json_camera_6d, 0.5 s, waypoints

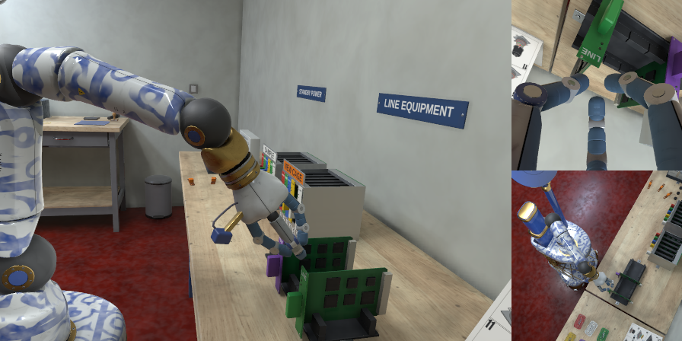R 65 126 607, 55 76 34, -22 -26 94, 18, tips 0 -17 147, 15 9 147, -14 8 146. Base. Camera 432, 5 -97 -25
{"arm": {"position": [0.065, 0.126, 0.607], "rotation": [-0.807, 0.589, -0.026, -0.221, -0.260, 0.940], "gripper": 0.018, "thumb": [0.000, -0.017, 0.147], "index": [0.015, 0.009, 0.147], "middle": [-0.014, 0.008, 0.146]}, "base": [0.000, 0.000, 0.000]}

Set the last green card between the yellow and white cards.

{"arm": {"position": [0.128, 0.143, 0.619], "rotation": [-0.774, 0.633, 0.004, -0.215, -0.268, 0.939], "gripper": 0.018, "thumb": [0.000, -0.017, 0.147], "index": [0.015, 0.009, 0.147], "middle": [-0.015, 0.008, 0.146]}, "base": [0.000, 0.000, 0.000]}
